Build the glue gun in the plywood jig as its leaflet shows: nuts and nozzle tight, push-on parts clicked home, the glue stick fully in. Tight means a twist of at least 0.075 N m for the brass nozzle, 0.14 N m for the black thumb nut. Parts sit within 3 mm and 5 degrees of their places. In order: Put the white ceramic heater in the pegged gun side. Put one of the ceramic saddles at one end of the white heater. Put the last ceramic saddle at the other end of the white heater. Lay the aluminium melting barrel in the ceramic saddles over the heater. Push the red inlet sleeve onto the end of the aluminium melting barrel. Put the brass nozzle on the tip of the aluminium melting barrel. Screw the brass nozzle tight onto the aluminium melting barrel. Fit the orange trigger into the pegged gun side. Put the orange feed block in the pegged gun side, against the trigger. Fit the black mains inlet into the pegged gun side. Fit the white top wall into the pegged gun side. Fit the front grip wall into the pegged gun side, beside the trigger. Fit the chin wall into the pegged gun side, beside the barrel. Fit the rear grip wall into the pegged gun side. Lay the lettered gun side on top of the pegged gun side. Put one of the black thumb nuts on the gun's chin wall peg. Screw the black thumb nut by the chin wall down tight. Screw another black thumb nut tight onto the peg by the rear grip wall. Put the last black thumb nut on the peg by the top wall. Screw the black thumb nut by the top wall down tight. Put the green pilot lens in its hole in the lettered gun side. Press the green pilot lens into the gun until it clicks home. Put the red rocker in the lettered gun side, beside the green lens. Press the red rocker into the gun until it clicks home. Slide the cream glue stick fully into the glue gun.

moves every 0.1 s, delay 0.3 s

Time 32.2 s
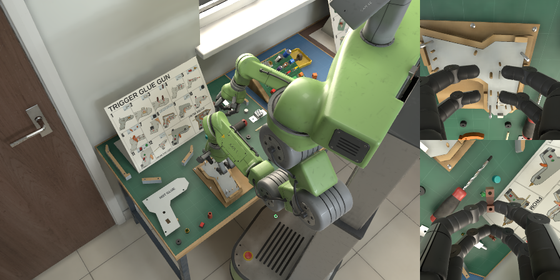C555 R510781481470595499405470500005t518491646i518511646m482505645r482495645e598723448 L504795431504600503438500578025t518521631i518480631m482480630r482520630e545721365

R506526477500478494500
R503524488499487496500
R501515496
R501505499500498500500
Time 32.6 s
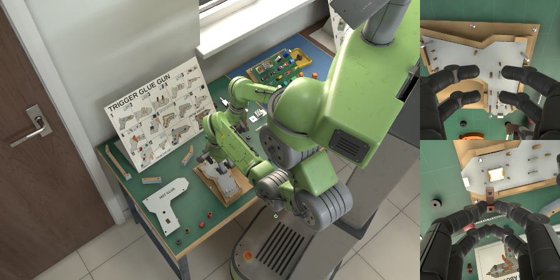C555 R516794460489599495417488445005t518491646i518511646m482505645r482495645e598726447 L504795431504600503438500578025t518521631i518480631m482480630r482520630e545721365

hold
hold
hold
R501500499501501498500
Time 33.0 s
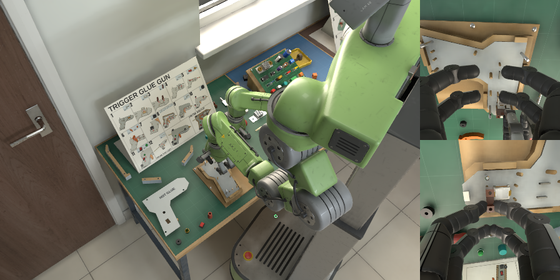C555 R516800459492600494422490439005t518491646i518511646m482505645r482495645e596727448 L504795431504600503438500578025t518521631i518480631m482480630r482520630e545721365

R501500499502501497500
R501500499502500496500
R501500499502500496500
R501502499
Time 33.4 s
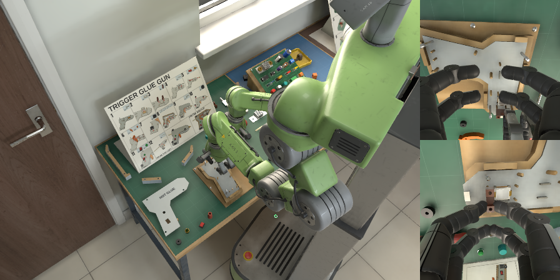C555 R517800459493600494421491439005t518491646i518511646m482505645r482495645e596727448 L504795431504600504438500578025t518521631i518480631m482480630r482520630e545721365

R501504499
R501506499
R501505500
R501503500
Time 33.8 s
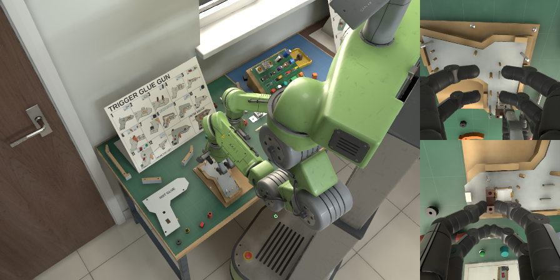C555 R517801459498600497421496439005t518491646i518511646m482505645r482495645e594727448 L504795431504600504438500578025t518521631i518480631m482480630r482520630e545721365

hold
hold
Lt500502502i500498502m500497503r500502503
Lt500512510i500487510m500486511r500513511
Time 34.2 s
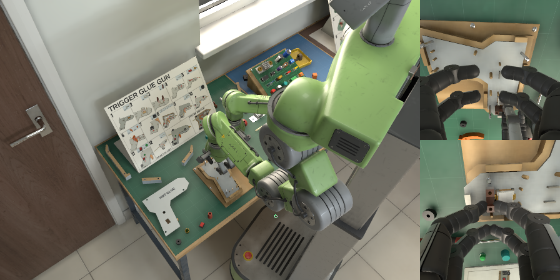C555 R517803459498600497421496439005t518491646i518511646m482505645r482495645e593728448 L504795431504600504438500578025t518521631i518480631m482480630r482520630e545721365

Lt500531517i500467517m500467517r500533517
Lt500542513i500459513m500459513r500541513
Lt500534505i500465505m500465505r500535505
Lt500523499i500477499m500477499r500523499
Lt500511498
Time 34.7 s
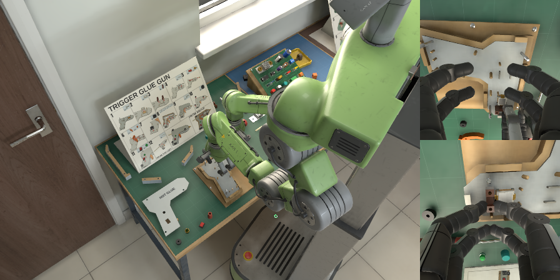C555 R517803459498600497421496439005t518491646i518511646m482505645r482495645e593728448 L504795431504600504438500578071t518543646i518457646m482457646r482543646e545721365

Rm500486493r500514493
Rm500487493r500513493
Rt500507498i500490497m500494497r500506497 Lt500493500i500506500m500505500r500495500
Rt500499500i500499500m500502500r500498500 Lt500488500i500512500m500511500r500489500
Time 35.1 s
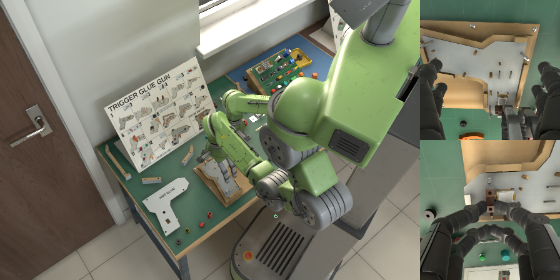C555 R517803459498600497421496439005t518491646i518511646m482505645r482495645e593728448 L504795431504600504438500578126t518574647i518427647m482427647r482573647e545721365

R500499500i500501500m500503500r500497500 Lt500488500i500511500m500511500r500489500
Rt500499499i500502500m500504500r500496500 Lt500491499i500510499m500510499r500490499
Rt500499499i500503500 Lt500494499i500511499m500510499r500490499
R501499499t500498500i500503500m500503500r500497500 Lt500496500i500511500m500511500r500489500
